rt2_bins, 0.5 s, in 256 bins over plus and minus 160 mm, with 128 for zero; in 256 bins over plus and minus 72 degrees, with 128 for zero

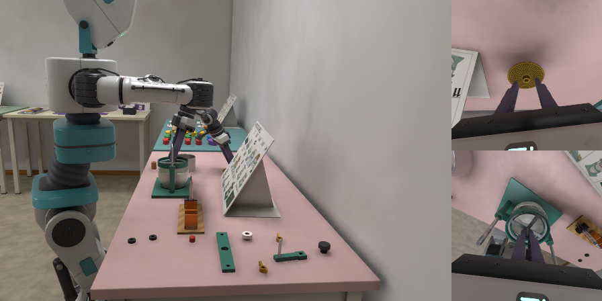R 355 -40 133, -34 -2 -94, 6 -100 0, 8. L 701 99 39, 47 -5 -88, 10 99 0, 46. Base. Camera -62 -1310 474, 45 87 -23, 89 -45 4

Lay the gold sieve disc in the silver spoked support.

0 129 128 130 128 128 128 206 136 128 115 128 128 128 236 128 128 128
